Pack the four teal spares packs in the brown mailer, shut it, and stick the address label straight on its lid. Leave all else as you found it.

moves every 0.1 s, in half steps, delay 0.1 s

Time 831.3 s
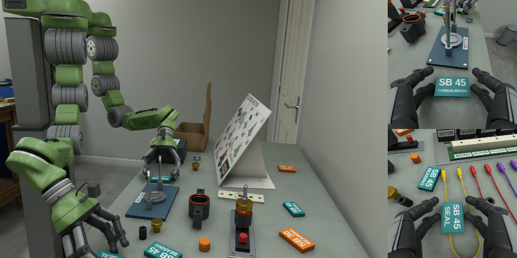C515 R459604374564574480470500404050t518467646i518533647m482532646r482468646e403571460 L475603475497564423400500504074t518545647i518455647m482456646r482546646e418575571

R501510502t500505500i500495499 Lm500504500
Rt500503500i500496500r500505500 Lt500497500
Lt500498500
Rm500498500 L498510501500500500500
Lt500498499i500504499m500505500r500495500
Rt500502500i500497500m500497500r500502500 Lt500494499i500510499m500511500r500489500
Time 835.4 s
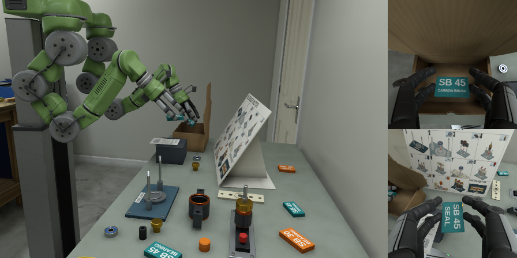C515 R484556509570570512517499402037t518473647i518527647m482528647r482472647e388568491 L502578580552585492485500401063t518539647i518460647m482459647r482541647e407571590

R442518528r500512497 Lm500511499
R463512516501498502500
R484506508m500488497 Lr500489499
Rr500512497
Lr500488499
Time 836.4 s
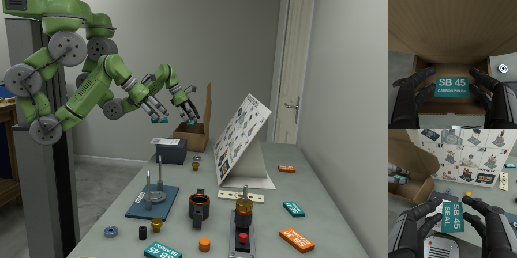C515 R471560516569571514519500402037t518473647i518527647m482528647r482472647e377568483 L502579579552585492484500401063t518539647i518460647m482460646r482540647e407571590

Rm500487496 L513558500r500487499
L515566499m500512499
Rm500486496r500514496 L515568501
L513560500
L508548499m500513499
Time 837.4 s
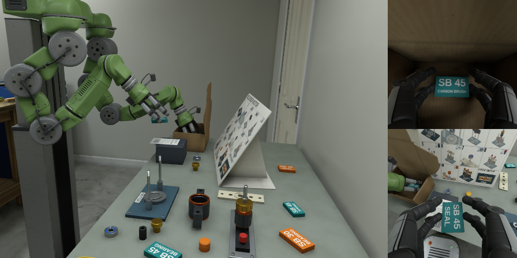C515 R471560516569571514519500402037t518473647i518527647m482528647r482472647e377568483 L507603579552585492485500401063t518539647i518460647m482460647r482540647e403577590

hold
Lm500514499
Rm500485496 L500500500
Lr500486499
Rr500516496 Lm500514498r500486498
hold
Lm500515498
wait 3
Rm500484496 Lt500502500i500498500m500513499r500487499
Rr500517495 Lt500508500i500493500m500507500r500494500
Lt500509500i500491500m500504500r500497500
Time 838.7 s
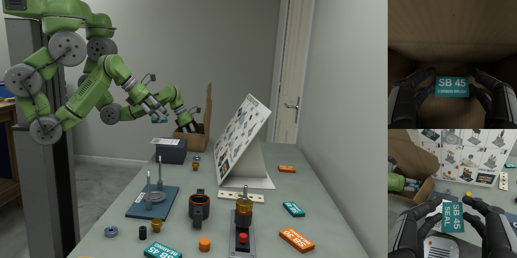C515 R471560516569571514519500402037t518473647i518527647m482528647r482472647e377568483 L508603579552585492484500401065t518540647i518460647m482460647r482540647e403577590

Li500493500m500502500r500498500
Lm500501500r500499500
Lm500499500r500501500
Lm500498500r500501500
Lm500497500r500502500
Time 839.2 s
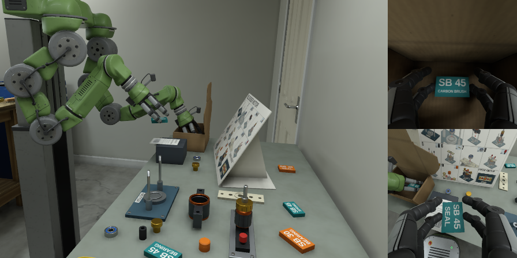C515 R471560516569571514519500402037t518473647i518527647m482528647r482472647e377568483 L508603579552585492484500401080t518548647i518452647m482459647r482542647e403577590

Rm500483496 Lm500496500r500503500
Rr500517495 Lm500495500r500504500
Lm500495500r500505500
Rm500483495 Lm500495500r500505500
Lm500495500r500504500
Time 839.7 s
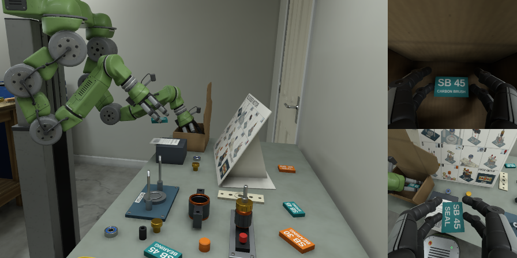C515 R471560516569571514519500402037t518473647i518527647m482528647r482473647e377568483 L508603579552585492484500401080t518548647i518452647m482455647r482545647e403577590

Rr500518495 Lr500504500
hold
Rm500482495 Lm500497500
Lm500498500
hold
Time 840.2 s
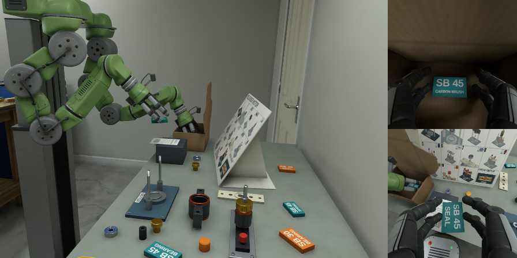C515 R471560516569571514519500402037t518473647i518527647m482528647r482473647e377568483 L508603579552585492484500401080t518548647i518452647m482451647r482549647e403577590

Lt500502500i500498500m500497500r500503500
hold
Lm500497500
hold
Lm500498500
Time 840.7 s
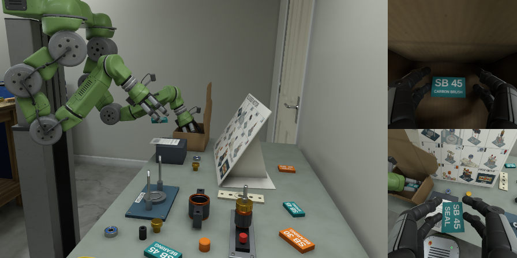C515 R471560516569571514519500402037t518473647i518527647m482528647r482473647e377568483 L508603579552585492484500401084t518550647i518450647m482449647r482551647e403577590

Rm500482494r500519495
Lm500499500
R499500504m500481494 L498494501t500496500i500503500m500503500r500497500
R502506520 L494484502t500490500i500509500m500510500r500491500
R509516539501498502500 L492470501t500489500i500511500m500512500r500488500
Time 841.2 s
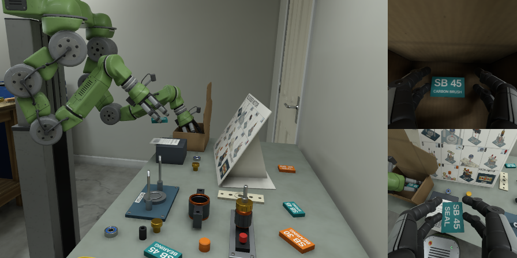C515 R471560516569571513519500402037t518473647i518527647m482527646r482472647e377568483 L507603579552585492484500401083t518550647i518451647m482448647r482551647e403577590

R516532560499498504500 L490462501499500498500t500492500i500512500m500512500r500488500
R521544577500498506500 L489452506499500496500t500496500i500512500m500512500r500488500
R526552584498496507500 L490436516499498492500t500495500i500512500m500512500r500488500
R531552587498496507500 L494422525501496489500t500490500i500505500m500510500r500490500
R536544589499498509500 L499414534499494485500t500494500i500505500m500505500r500495500
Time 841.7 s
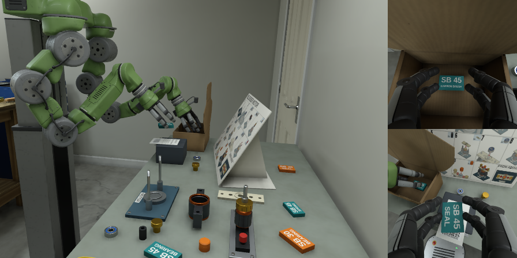C515 R477571534565574514521499402037t518473647i518527647m482527646r482472647e387570485 L505589581556582492485500401052t518537647i518469647m482467647r482533647e403575591

R543530591499500509500r500520495e572504565 L502412546499492484500t500495500m500504500r500497500
R548518594499500511500r500520494e576498576 L504412551498492482500t500498499i500505499m500504499r500496499
R550512595499500511500 L507412553498492482500t500499500i500501500m500501500r500499500
R552506594499500511500 L507412553498492482500t500497499i500503499m500503499r500497499
R551500593499502511500 L506416551499494484500t500494499i500508498m500507498r500493498e529488512
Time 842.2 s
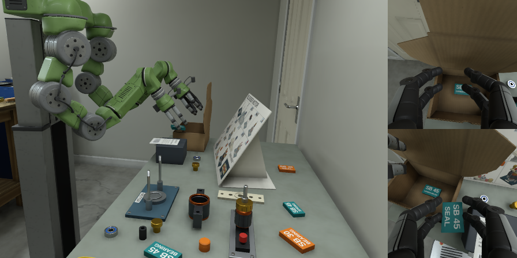C515 R488578556559580512521499402037t518473647i518527647m482527646r482472647e406570502 L507568593567574495492500400041t518530646i518473646m482473646r482527646e405571592

R548496588499502509500r500521494 L508422550499494484500t500498500i500499500m500499500r500501500
R542496577500502506500 L509432546500494487500r500502501
R531496557501500504500 L507450534499496492500
R519496534501500504500 L502468520m500498501
R508496512 L500484506t500501500
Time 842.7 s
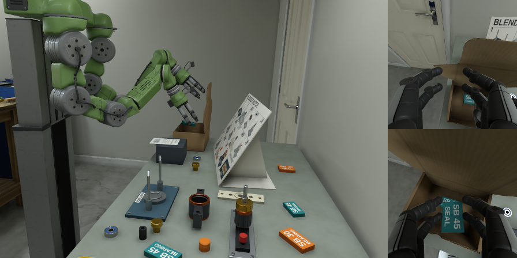C515 R500578579553585509519499402037t518473647i518527647m482527646r482472647e421561521 L510549606576565497497500400039t518527646i518473646m482472646r482527647e412567595

R502498499 L497494499
hold
Rm500481495r500521493
hold
hold
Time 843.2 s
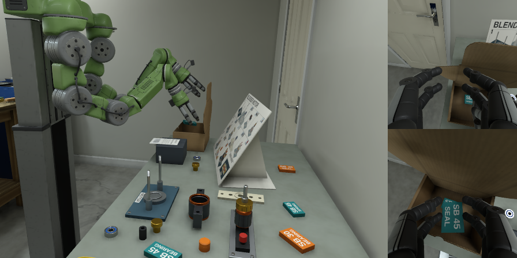C515 R501578579552585510519500402037t518473647i518527647m482527647r482473647e423560522 L510548606576565497497500400040t518528646i518472646m482472647r482527647e413566596

hold
R499498496m500480494
hold
hold
hold
R502516499m500479494
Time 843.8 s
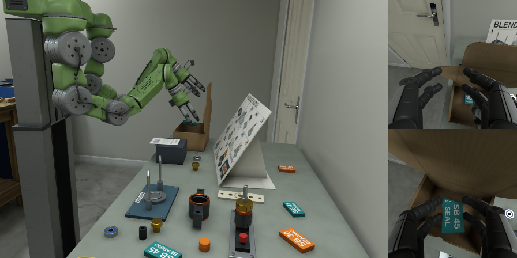C515 R501578579552585510519500402037t518473647i518527647m482528647r482473646e423560522 L510548606576565497497500400040t518528646i518472646m482472647r482527647e413566596

R507536502
R512558504
R515570508500502500500
R515568508
R513558506m500479493
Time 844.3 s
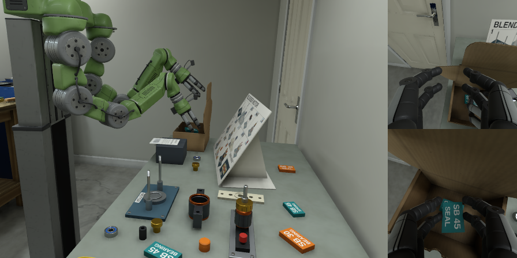C515 R504589581552585509518499402037t518473647i518527647m482528647r482473646e423563521 L510548606576565497497500400040t518528646i518472646m482472647r482527647e413566596

R509544501
R504528501501500497500
R502514499m500479493
hold
Rm500478493r500521494
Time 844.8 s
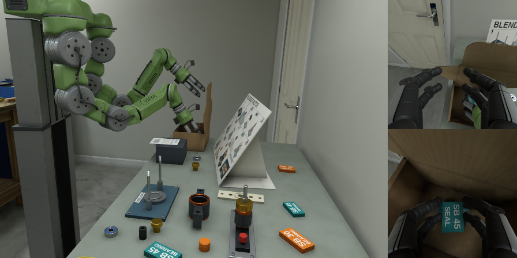C515 R507600582552585509518499402037t518473647i518527647m482528647r482473646e423566521 L510548606576565497497500400040t518528646i518472646m482472647r482527647e413566596

hold
Rt500497500i500503500m500481494r500518494
Rt500491500i500508500m500487495r500512496
Rt500491500i500509500m500490496r500509496
Rm500491496r500508497
Rm500493497r500507498
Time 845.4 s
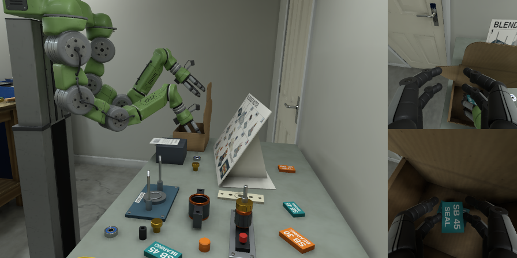C515 R507600582552585509518500402053t518465647i518534647m482528646r482472646e423566521 L510548606576565497497500400040t518528646i518472646m482472647r482527647e413566596

Rm500494498r500505498
Rm500495499r500504499
Rm500497499r500503499
Rm500498500r500501500
Rm500499500r500500501
Rm500501501r500499501
Rm500502501r500498501
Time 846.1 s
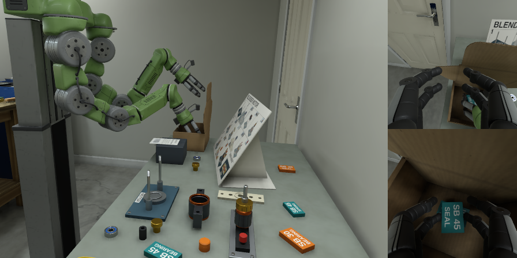C515 R507600582552585509518500402056t518464647i518536647m482529645r482471645e423566521 L510548606576565497497500400040t518528646i518472646m482472647r482527647e413566596

Rm500503501r500497501
Rm500504500r500496500
R497496497t500499500i500501500m500505500r500494500
R495484497t500496500i500504500m500508500r500489500
R491468497
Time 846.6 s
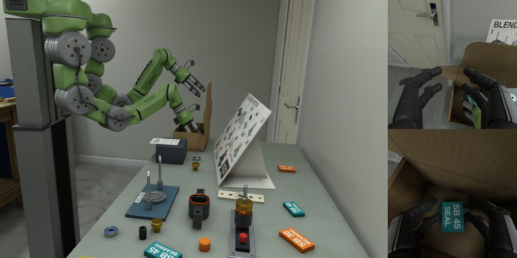C515 R506600582552585509518500402056t518464647i518536647m482533646r482467646e423566521 L510548606576565497497500400040t518528646i518472646m482472647r482527647e413566596

R488456496r500495501
R486450490500502500500
R483442474500506500500
R481434454500508500500
R485436429500510500500
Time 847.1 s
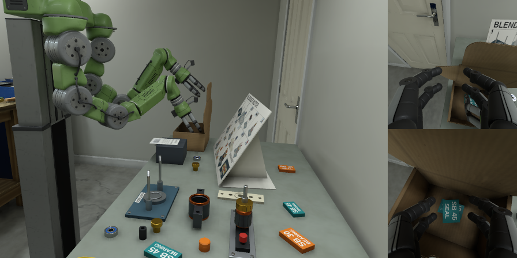C515 R504591580553585509517500401063t518460647i518539647m482539646r482459647e422563521 L510548606576565497497500400040t518528646i518472646m482472647r482527647e413566596

R489444409500512500500e489500466
R494458397500512500500e487506460
R499466393498512501500e487506460
R500474391498514501500e487504460
R502480390498514501500e486506463
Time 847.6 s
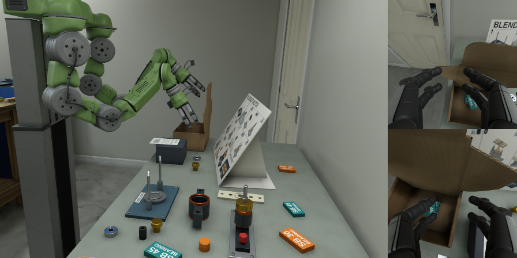C515 R501576556554584504507500400063t518460647i518540647m482539646r482460647e418564511 L510548606576565497497500400040t518528646i518472646m482472647r482527647e413566596

R501484388500514500500
R503484387500514500500
R503486387497514499500
R501488388497514499500
R500492391497514499500
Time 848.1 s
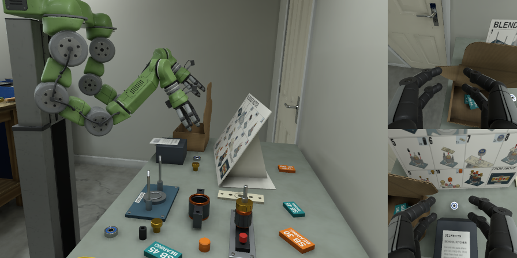C515 R502571530554584499496501400063t518460647i518540647m482539646r482460647e413565501 L510548606576565497497500400040t518528646i518472646m482472647r482527647e413566596

R500492391497514499500
R500492391498514501500e491504480
R498494391500516500500e496504482
R498494391499516498500e497504484
R495496390497514499500e499504484
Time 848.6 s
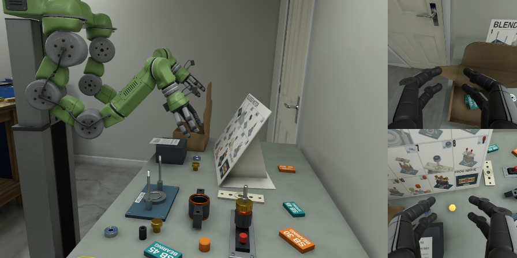C515 R502569498553584491483500402063t518460647i518540647m482539646r482460647e410565495 L510548606576565497497500400040t518528646i518472646m482472647r482527647e414566596

R494496391497514499500e503504482 Le502498499
R492496391497514499500e503500484
R492498391499514498500e506500481
R490500392500514500500e510502480
R487500391498514501500e512500479
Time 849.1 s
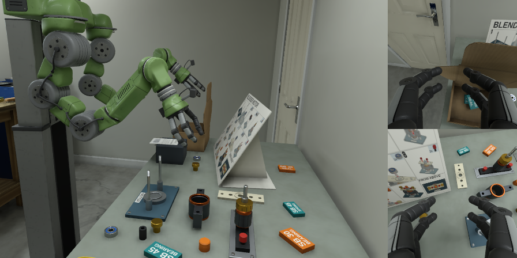C515 R501569469553583484471500404063t518460647i518540647m482539646r482460647e410566490 L510548606576565497497500400040t518528646i518472646m482472647r482527647e414566596

R485500391497514499500
R483502392497514499500
R480504393497514499500
R478504394497512499500
R478506396499512498500
